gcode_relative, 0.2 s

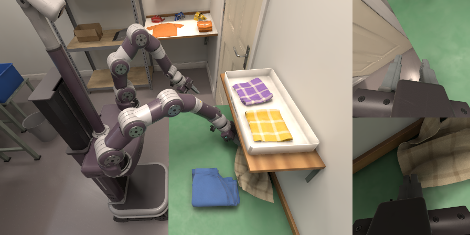R 654 -49 806, 63 -27 -73, -39 -92 0, 2. L 448 289 859, 62 -5 -78, -57 -72 -41, 36. Base. Camera 371 -630 1653, -4 68 -73, 100 -2 -7

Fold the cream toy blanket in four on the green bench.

T1 G91 G1 X-12.8 Y26.5 Z1.6 A0.2 B0.2 C3.2 S0.5
